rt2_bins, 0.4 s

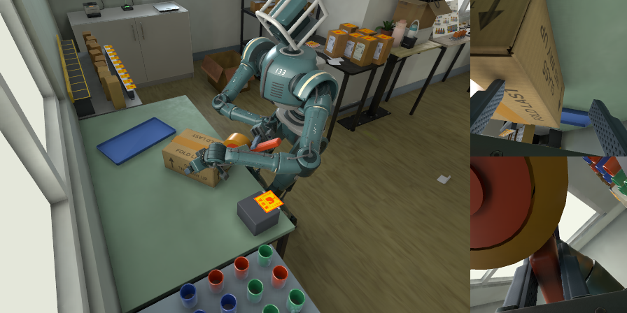R 354 276 214, 74 66 12, -34 52 -79, 22. L 548 162 119, 13 -64 -76, 98 22 -2, 92. Base. Camera 799 936 880, -36 -66 -66, -89 46 1

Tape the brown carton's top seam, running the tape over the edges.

0 139 110 138 156 145 130 255 128 128 128 128 128 128 42 128 128 128
